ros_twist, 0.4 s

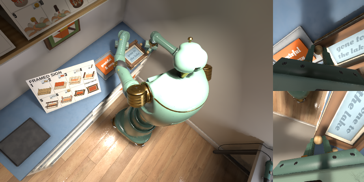R 519 -189 835, 0 -1 -100, 51 86 -1, 27. L 581 70 834, 0 0 -100, -36 -93 0, 27. Base. Camera -117 531 1986, 24 -36 -90, -39 -89 24

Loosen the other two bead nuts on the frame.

right_twist: {linear: {x: 0.002, y: 0.000, z: 0.000}, angular: {x: -0.01, y: 0.01, z: 2.09}}
right_gripper: {position: 0.000}
left_twist: {linear: {x: 0.001, y: 0.002, z: 0.000}, angular: {x: 0.00, y: 0.00, z: 2.10}}
left_gripper: {position: 0.000}
cmd_vel: {linear: {x: 0.000, y: 0.000}, angular: {z: 0.000}}
